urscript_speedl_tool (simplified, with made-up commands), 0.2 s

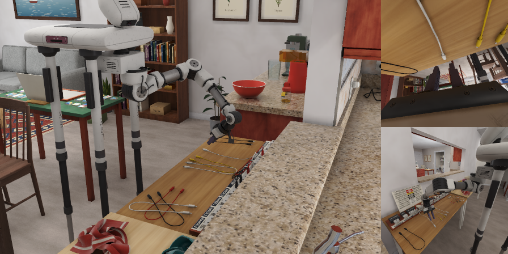R 107 776 1968, -49 75 44, -67 1 -75, 24. Base. Camera 1564, 0 33 94, 100 1 0

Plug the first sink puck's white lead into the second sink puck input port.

speedl(in_tool([0.017, -0.005, 0.032, -0.01, -0.18, 0.03]), a=5)
rq_move(199)
set_base([0.000, 0.000, 0.00])
